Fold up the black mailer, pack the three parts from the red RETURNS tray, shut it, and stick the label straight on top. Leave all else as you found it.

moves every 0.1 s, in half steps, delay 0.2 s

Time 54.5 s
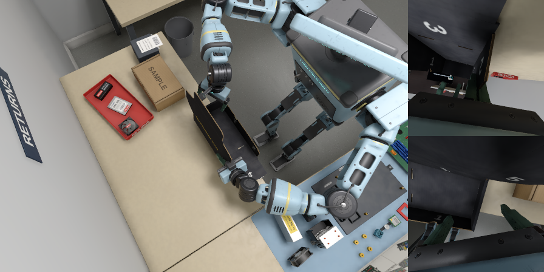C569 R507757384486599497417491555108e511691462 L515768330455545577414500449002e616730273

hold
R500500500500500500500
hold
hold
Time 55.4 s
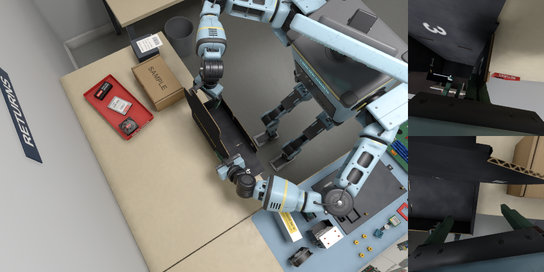C569 R502757387487599496423493563108e512693467 L514768333455545577414501449002e614731275

hold
R491520496496536499460e498506491
R483540492495570497460e496514484
R485556492495562495460e495524486
R493564496497536497460e496526491
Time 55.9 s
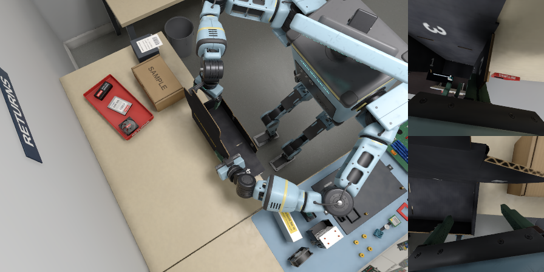C569 R502759387487599496430494571106e512693466 L514768333455545577414501449002e614731275

R496566499498516500460
R496560499500504500471
R498538500
hold
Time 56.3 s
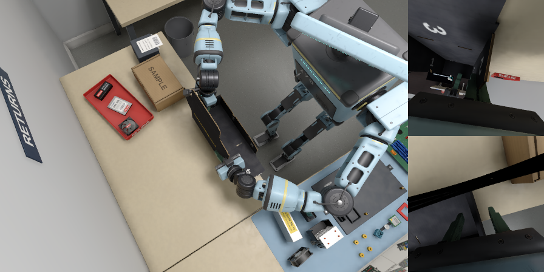C569 R500772386489599498456497590048e511699463 L514768333455545577414501449002e614730275

hold
hold
hold
hold
hold
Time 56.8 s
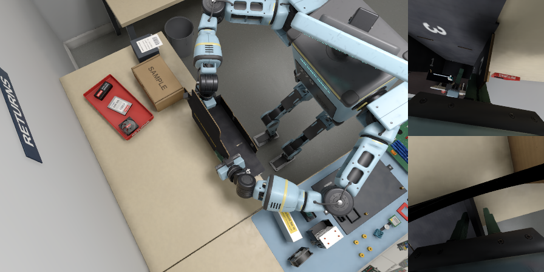C569 R500777386489599498455497589033e511701462 L514768333455545577414501449002e614730275

hold
R498498501500500500467 L500500500498500500510
hold
R500500500
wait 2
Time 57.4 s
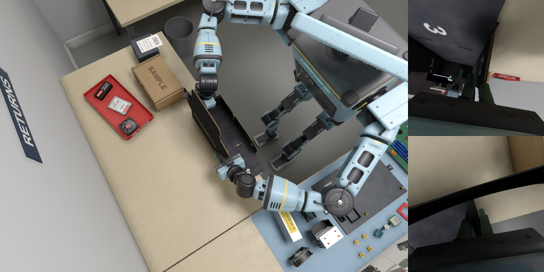C569 R499776386489599498455497589011e511701462 L514768333455546577414501449012e613730275

hold
hold
hold
L513486481
L534464445
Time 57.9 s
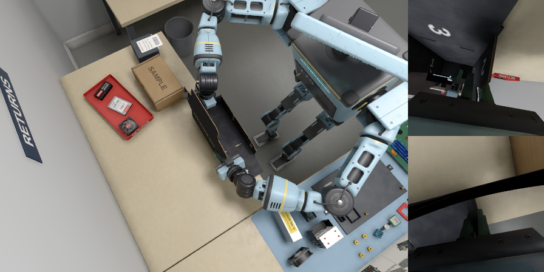C569 R500776386490599496454499589009e511701463 L514768333455546577414500449013e613730275

L543456416494504507500e553472462
L539466411485516519500e542476471
L518488426473530534500e515492489
L493514445459544550500e485506509
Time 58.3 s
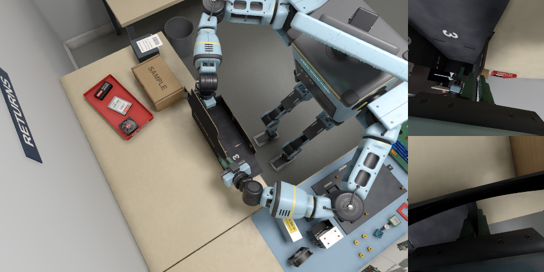C569 R500776386490599496454499589009e511701463 L520762323455546576413498450012e621726270

L481530462450552560500e469510519
L479534468447554563500e469510519
L482534479447554563500e478508515
L485530501449554564500e485508511
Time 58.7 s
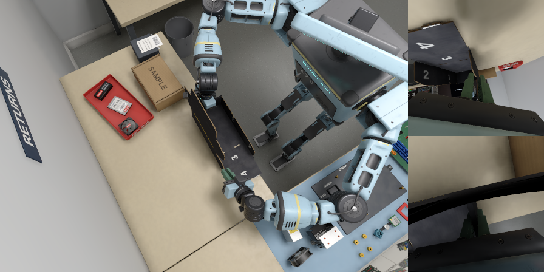C569 R500776386490599496455499589009e511701463 L521763311459552575410463477012e619726271

L488530522450552562500
L490536539453548558500
L508532543461534548500
L544520538474510531500
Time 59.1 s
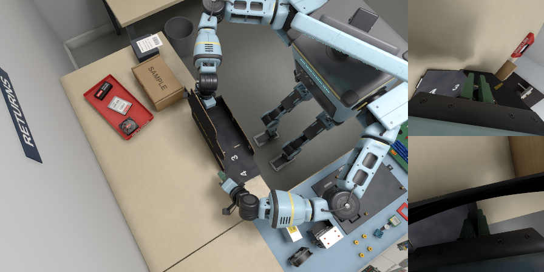C569 R500776386490599496455499589009e511702463 L517771309461563567445425537012e616729273

L564510534482494522500
L557514543484486523500e568488467
L542516556483486520500e536478480
L524508568480494505500e491476496
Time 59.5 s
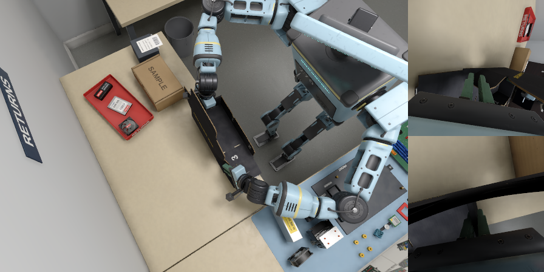C569 R500776386490599496454499589009e511702463 L524776318450566557471426560012e626731269

L505504569475498492500e452484513
L485504562475496486500e427490527
L469502550475494486500
L459500539474494487500
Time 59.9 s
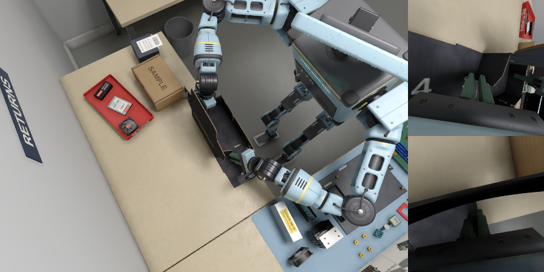C569 R500776386490599496454499589009e511702463 L530778329443569545472432568012e626727268

L453500530473494493500
L445500515473494500500
L459500500483496504500
L519498482509502504500
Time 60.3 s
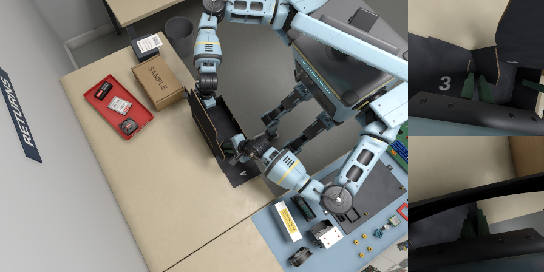C569 R500776386490599496455499589009e511701463 L522778341449582525462452579012e609725277

L571494462531508501500e593504434
L585484441529508499500e608490430
L581478438520506495500e598478444
L589482456519508482500
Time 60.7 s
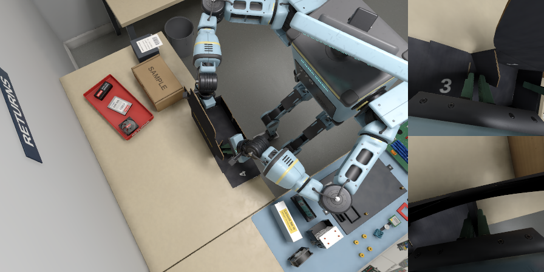C569 R499776386490599496455499589009e511702463 L524778337448580528464449578012e613725274

L599490473521512472500
L605496485520514468500
L608500498518512469500
L601508523512508478500
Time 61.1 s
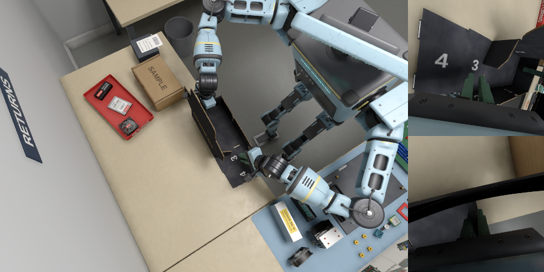C569 R500776386490599496455499589009e511701463 L543774327459580543462442572012e632720264

L583516547503506486500e526500494
L538522569500504492500e478508505
L492520566501502494500e447518516
L451512515501502494500e447510516
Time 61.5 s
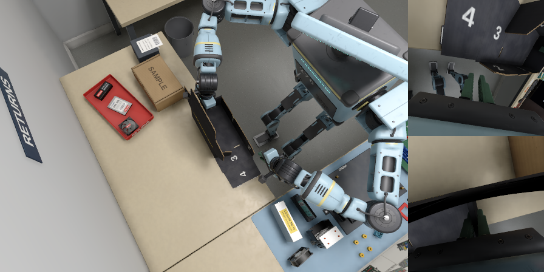C569 R500776386490599496455499589009e511701463 L562775330474582552458442570012e642720261

L429502470501502494500e453500515
L427498472504502493500e451502517
L432498493504502493500e443506523
L435500515504502493500e437508530
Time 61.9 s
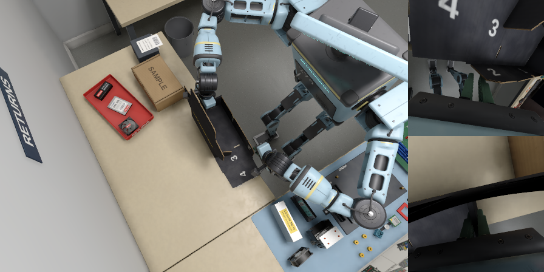C569 R499776386490599496455499589009e511701463 L556779336479583553456444570012e631722265

L438498532503502495500e436506534
L452500544503502495500e440506535
L467500550504502493500
L483500553506502493500
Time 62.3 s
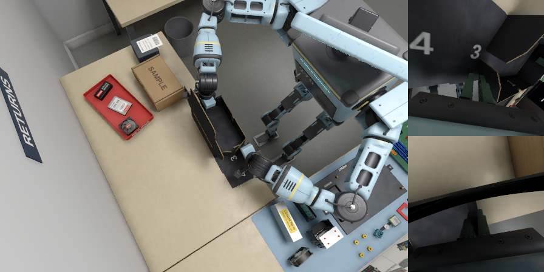C569 R499776386490599496455499590009e511701463 L542778338485582556454444569012e618723271

L496500559505502495500
L512500559503500497500
L520500536
L508498469497500503500
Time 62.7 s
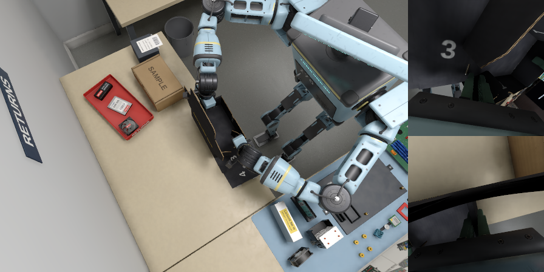C569 R499776386490599496455499590009e511701463 L538778348490580559453444568012e608725277

R496500499501504502500 L502494410496500509500e544484464
L519476389492500515500e571472447
L544460398486504521500e591466442
R500500502 L551450410476510539500e607460444
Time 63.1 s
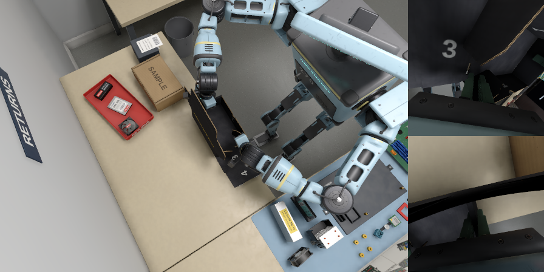C569 R500776386490599496455499589009e511702463 L540778345488581558454444569012e612724274

L544456429472512545500e602464455
L526472463483508529500
hold
hold
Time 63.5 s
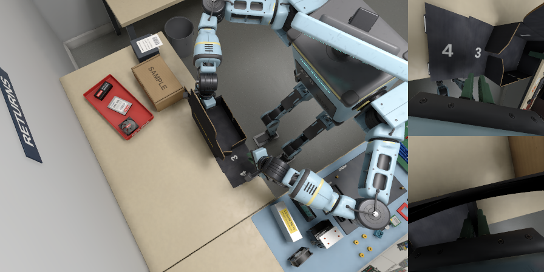C569 R500776386490599496455499589009e511701463 L549768325469584545472447580012e633716263

hold
hold
R500502502503496503500 L461518501508484516500
R498502501501490502500 L421538503517470531500
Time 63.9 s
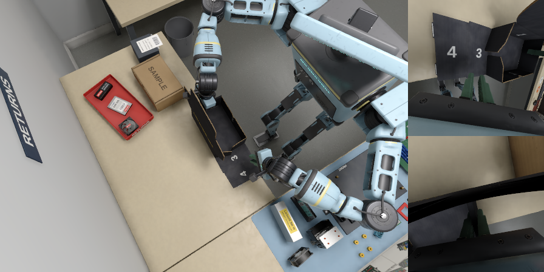C569 R500776386490599496455499589009e511702463 L550767324467584544475447581012e636715262

R498502500502486500500 L413550518517470531500
R500500500503488503500 L421548534510474525500
R500502500501492502500 L443532554498484510500
R500502502 L465514567485492494500
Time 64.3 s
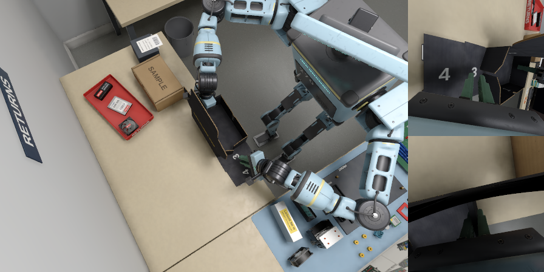C569 R499776386490599496450499587009e511702463 L537774325447573543472437572012e634723264

L471502559480494489500e421500538
L469502542478494490500e425490537
L462502528477494492500
L455502522479494493500
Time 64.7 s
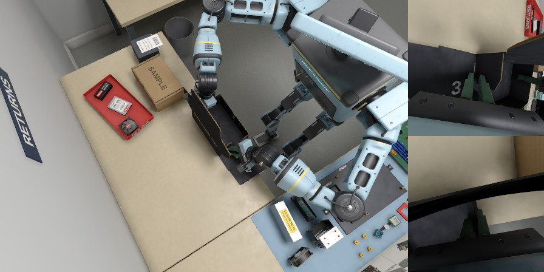C569 R499776386490599495447499585009e511702464 L528778338444576533466442574012e619729271

L448500510478494499500
L450500502478494505500
L469498501
L497498497500500502500
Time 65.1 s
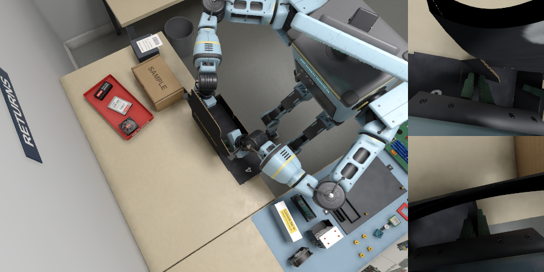C569 R499776386490599495447499585009e511702464 L518778342446582518460457581012e605727280

L539500485518504502500
L574500475533508502500e591508434
L581488454528508503500e602494430
L574476442518508500500
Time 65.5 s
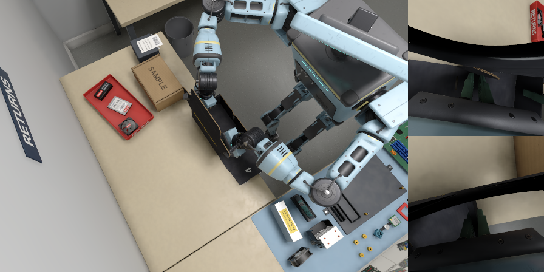C569 R499776386490599495447499585009e511702464 L518778341444581517461456581012e606727280

L574468450511514490500
L579464462504522483500
L585464472503528478500
L584466478503528478500
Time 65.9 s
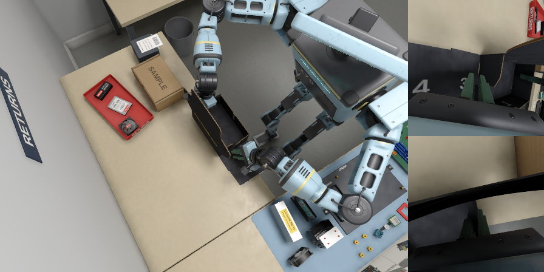C569 R500776386490599495447499585009e511702464 L535774331447578533466445576012e626724267

L554476489501518486500
L519490499501508494500
L501500502
L500502500
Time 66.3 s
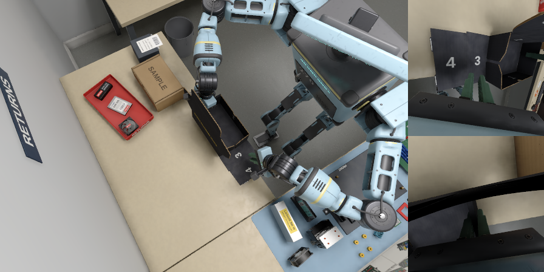C569 R500776386490599495447499585009e511702464 L551767326464583542473447581012e636717262

L506502500498504501540
L530504495491530512540
L554508489484556525540
L567508486480568532540e565492487
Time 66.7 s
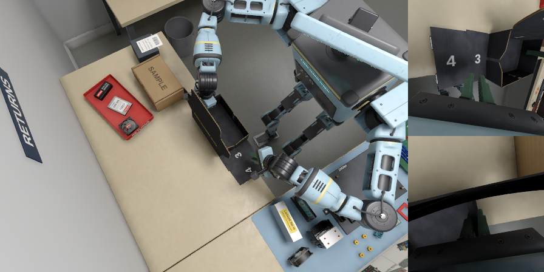C569 R499776386490599495447499585009e511702464 L551767326465583543474447581019e636717262

L569510488479570534540e564490489
L567510488479570534540
L567518486480568532531
L559540488484550523500
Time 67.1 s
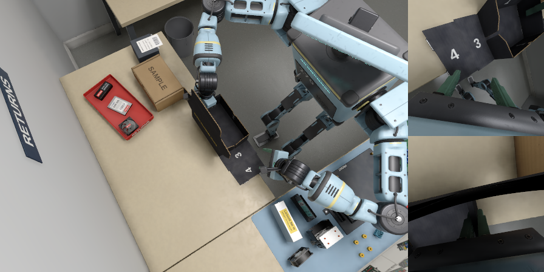C569 R499776386490599495447499585009e511702464 L564769324468582546525460588077e649716260

L545568495490530514500
L512582517497514505500
L485576537
L482522533
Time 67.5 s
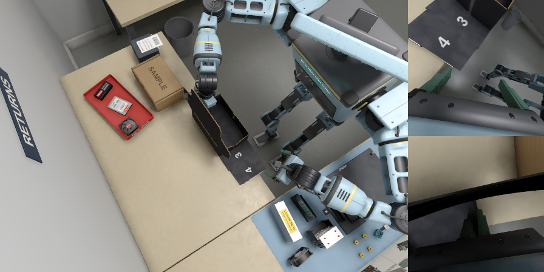C569 R499776386490599495447499585009e511702464 L577778322471583548562478575108e660717260

L488462514498502500500e482484498
L477430501489506501500e470466495
L461426501484512500500
L446428501484516500500
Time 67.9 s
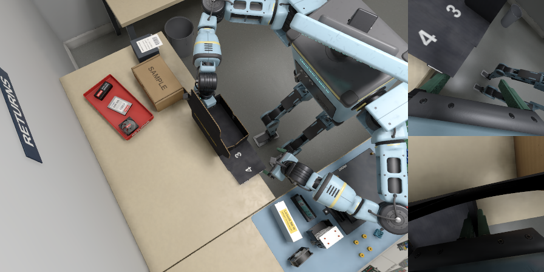C569 R499776386490599495447499585009e511702464 L574783327472583548564479574108e654721261

L437430503483518502500
L436438511481520503500
L435446521478520505500
L436456536474516506500e400462531
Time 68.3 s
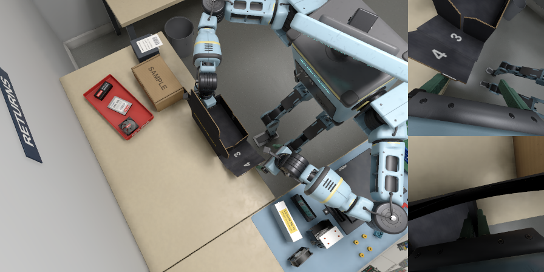C569 R499776386490599495448499585009e511702464 L564768327476588540571488569108e641715261

L440468549468510506500
L446486561459502508500
L453506567452496513500
L460528554446492520500
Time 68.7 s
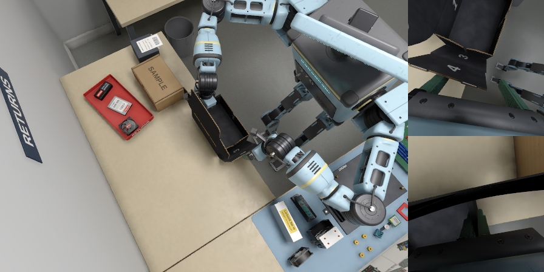C569 R499776386490599495448499585009e511702464 L551758335476594525579504561108e619707267

L468540539445488523500
L474528529460474513500e418492591
L477510527479464501500
L473504541495472495500
